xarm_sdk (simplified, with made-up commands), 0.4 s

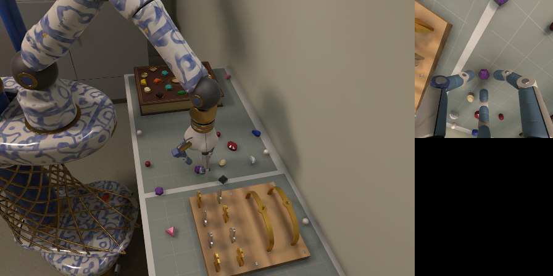R 524 -100 38, 0 0 -100, -39 92 0, 41, tips 0 -28 147, 25 15 146, -24 14 147. Base. Camera 545 -653 711, -1 70 -72, 99 8 7
arm.set_servo_cartesian([523.9, -100.3, 37.9, 180.0, 0.0, -157.3])
arm.set_gripper_position(243)
arm.move_thumb(0.0, -28.3, 146.5)
arm.move_index(24.5, 14.7, 146.2)
arm.move_middle(-24.3, 14.0, 146.9)
base.move(0.0, 0.0, 0.0)

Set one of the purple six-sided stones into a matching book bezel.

arm.set_servo_cartesian([523.4, -100.6, 18.2, 180.0, 0.0, -158.3])
arm.set_gripper_position(163)
arm.move_thumb(0.0, -19.7, 146.6)
arm.move_index(19.7, 11.5, 146.2)
arm.move_middle(-17.3, 10.3, 146.4)
base.move(0.0, 0.1, 0.0)
